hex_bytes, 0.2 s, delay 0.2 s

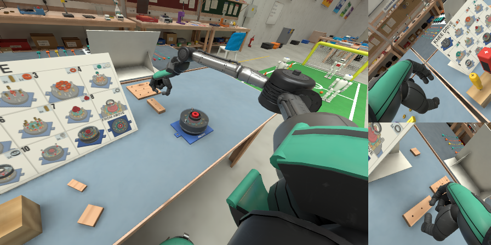R -66 336 557, 1 100 -2, -91 1 40, 9, tips 18 30 106, 18 64 108, 6 44 74, -10 40 66, -22 39 59. L -469 111 -81, -7 98 17, 35 18 -92, 40, tips 15 -19 125, 23 -75 126, 6 -74 125, -10 -41 66, -21 -39 60. Base. Head -42 33. Camera 1231, 9 66 74, 99 -14 0

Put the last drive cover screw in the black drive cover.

7AC8E198D7FF7F484DE8080080080080080080080080080080080080080080080080080080080080080094F800800800800800800800800800800800800800800800800800800800800
